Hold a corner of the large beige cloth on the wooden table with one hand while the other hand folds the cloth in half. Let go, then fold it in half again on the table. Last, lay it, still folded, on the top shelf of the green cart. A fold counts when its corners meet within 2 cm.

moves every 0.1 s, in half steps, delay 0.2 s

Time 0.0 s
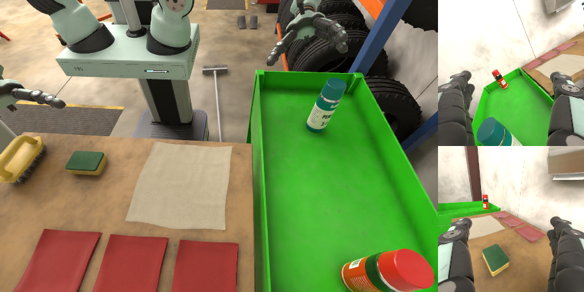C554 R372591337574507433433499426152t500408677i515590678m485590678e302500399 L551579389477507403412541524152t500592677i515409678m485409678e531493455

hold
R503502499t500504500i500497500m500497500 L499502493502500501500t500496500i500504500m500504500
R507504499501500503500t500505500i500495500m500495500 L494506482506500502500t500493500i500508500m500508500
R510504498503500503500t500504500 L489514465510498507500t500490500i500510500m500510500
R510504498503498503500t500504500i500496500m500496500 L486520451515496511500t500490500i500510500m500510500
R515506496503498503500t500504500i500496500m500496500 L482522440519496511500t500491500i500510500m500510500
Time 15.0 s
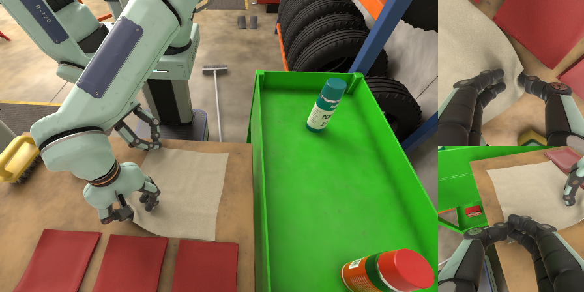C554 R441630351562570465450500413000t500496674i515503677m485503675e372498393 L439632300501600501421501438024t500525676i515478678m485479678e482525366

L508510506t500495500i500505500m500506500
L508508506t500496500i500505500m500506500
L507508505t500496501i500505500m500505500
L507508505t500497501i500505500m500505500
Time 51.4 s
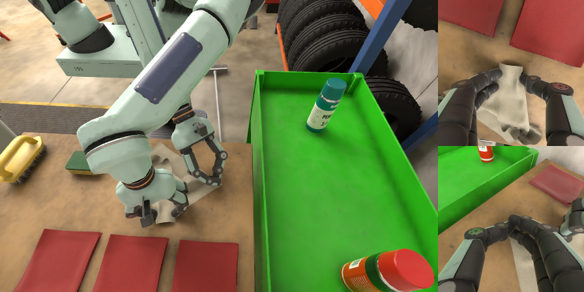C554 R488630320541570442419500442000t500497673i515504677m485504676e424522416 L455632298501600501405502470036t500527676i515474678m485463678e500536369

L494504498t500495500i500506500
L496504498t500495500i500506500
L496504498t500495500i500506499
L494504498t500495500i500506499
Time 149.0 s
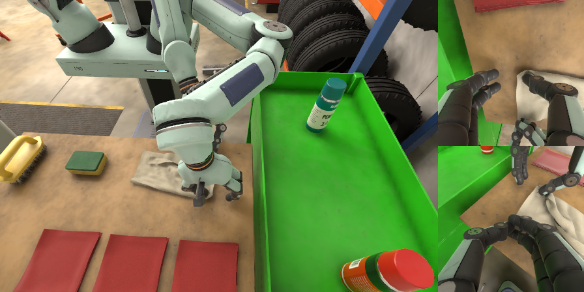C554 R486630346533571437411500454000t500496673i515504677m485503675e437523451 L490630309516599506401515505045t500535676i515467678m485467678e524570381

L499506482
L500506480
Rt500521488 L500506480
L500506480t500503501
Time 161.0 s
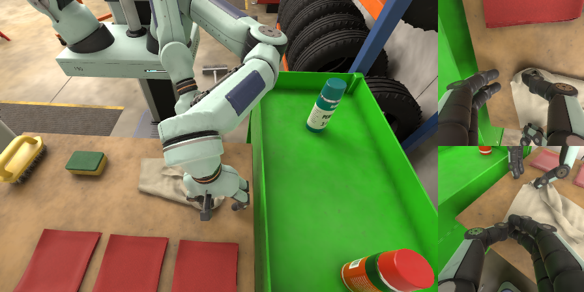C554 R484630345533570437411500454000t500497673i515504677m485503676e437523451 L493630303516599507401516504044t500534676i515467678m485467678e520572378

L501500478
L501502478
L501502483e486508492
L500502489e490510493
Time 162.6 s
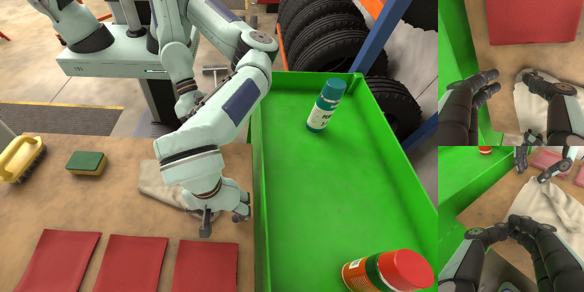C554 R484630345533570437411500454000t500497673i515504677m485503676e437523451 L493630296516599506401516504044t500534677i515467678m485467678e514573373

hold
hold
hold
Lt500502500
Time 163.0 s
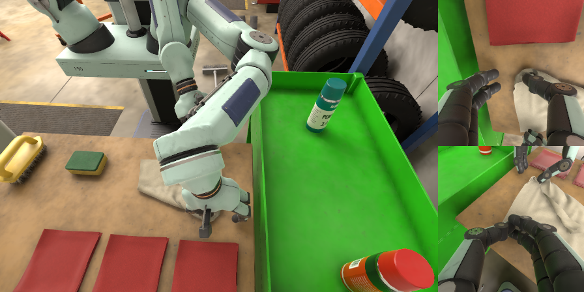C554 R484630345533570437411500454000t500497673i515504677m485503676e437523451 L493630296516599506401516504044t500534677i515467678m485467678e514573373

hold
hold
hold
hold
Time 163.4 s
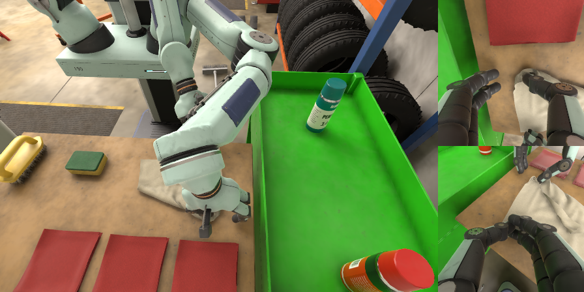C554 R484630345533570437411500454000t500497673i515504677m485503676e437523451 L493630296516599506401516504045t500535677i515467678m485467678e514573373

hold
hold
hold
Lt500501500
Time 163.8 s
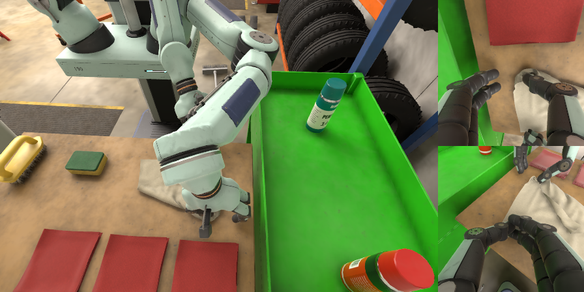C554 R484630345533570437411500454000t500497673i515504677m485503676e437523451 L493630296516599506401516504045t500535677i515467678m485467678e514573373

hold
hold
hold
hold
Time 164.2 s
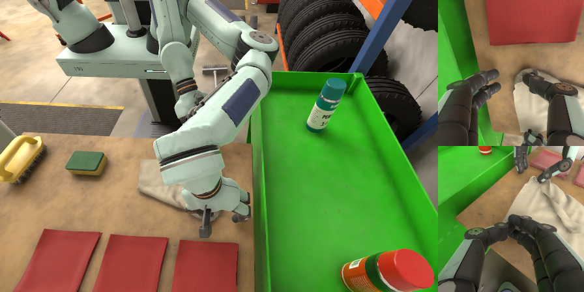C554 R484630345533570437411500454000t500497673i515504677m485503676e437523451 L493630296516599506401516504045t500535676i515467678m485467678e514573373

hold
hold
hold
hold
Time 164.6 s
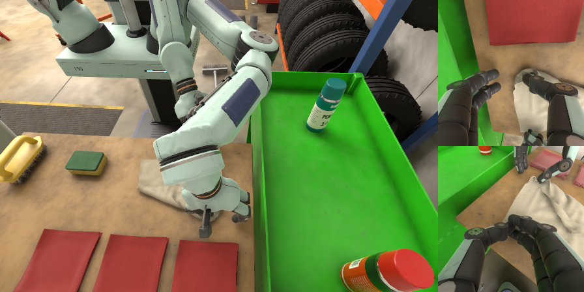C554 R484630345533570437411500454000t500497673i515504677m485503676e437523451 L493630296516599506401516504045t500535676i515467678m485467678e514573373

Lt500501501
hold
hold
hold
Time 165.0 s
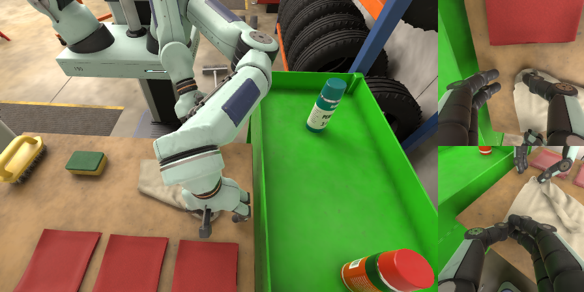C554 R484630345533570437411500454000t500497673i515504677m485503676e437523451 L493630296516599506401516504045t500534677i515467678m485467678e514573373

hold
hold
hold
hold
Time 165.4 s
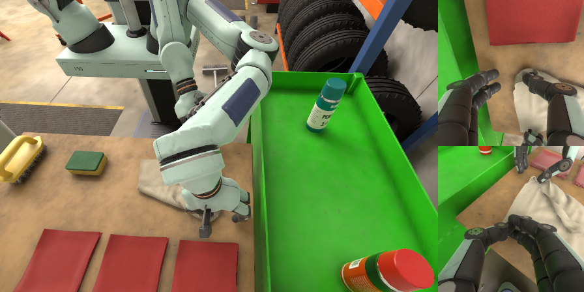C554 R484630345533570437411500454000t500497673i515504677m485503676e437523451 L493630296516599506401516504045t500534677i515467678m485467678e514573373

Lt500501500
hold
hold
hold
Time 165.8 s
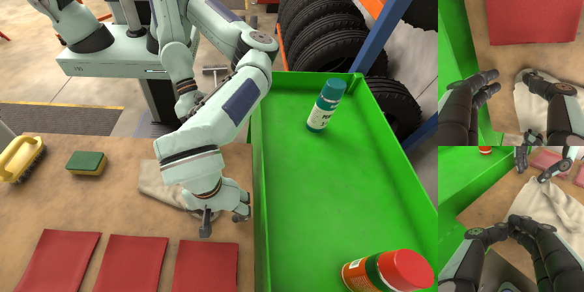C554 R484630345533570437411500454000t500497673i515504677m485503676e437523451 L493630296516599506401516504045t500534677i515467678m485467678e514573373

hold
hold
hold
hold
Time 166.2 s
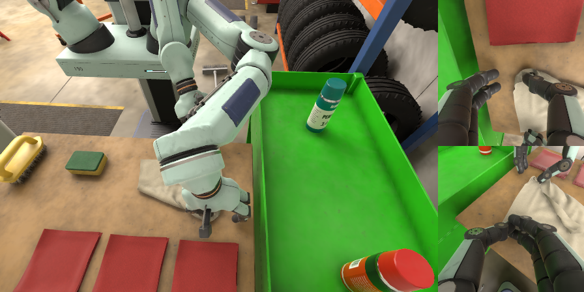C554 R484630345533570437411500454000t500497673i515504677m485503676e437523451 L493630296516599506401516504045t500534677i515467678m485467678e514573373

hold
hold
hold
hold
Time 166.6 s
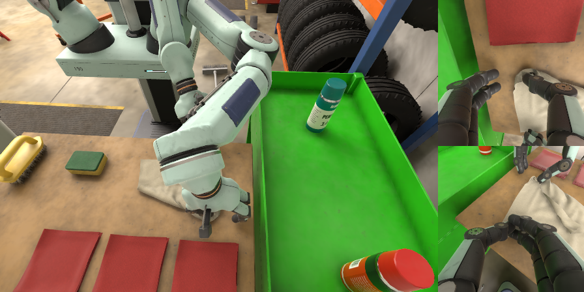C554 R484630345533570437411500454000t500497673i515504677m485503676e437523451 L493630296516599506401516504045t500534677i515467678m485467678e514573373

hold
hold
hold
hold
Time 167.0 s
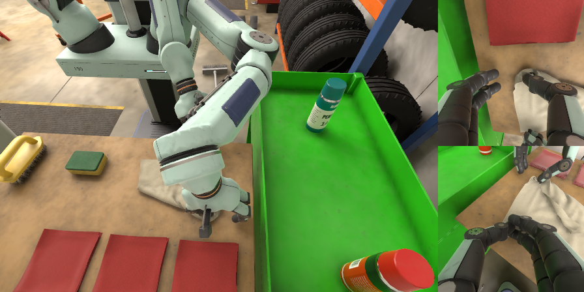C554 R484630345533570437411500454000t500497673i515504677m485503676e437523451 L493630296516599506401516504045t500534677i515467678m485467678e514573373

hold
Lt500502500
hold
hold
